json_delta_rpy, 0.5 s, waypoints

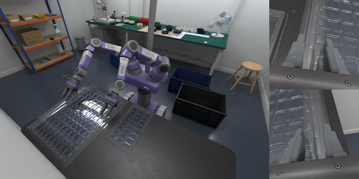R 672 -342 65, 83 0 -56, 0 -100 0, 36. L 631 22 64, 83 1 -56, 1 -100 0, 36. Camera 984 479 742, -65 -40 -65, -54 84 1

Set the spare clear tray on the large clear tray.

{"right": {"position": {"x": 0.0, "y": 0.1, "z": -12.0}, "rotation": {"roll": 0.0, "pitch": 0.2, "yaw": 0.0}, "grip": 0.36}, "left": {"position": {"x": -1.1, "y": 1.8, "z": -10.0}, "rotation": {"roll": 0.1, "pitch": 0.2, "yaw": -0.7}, "grip": 0.36}}
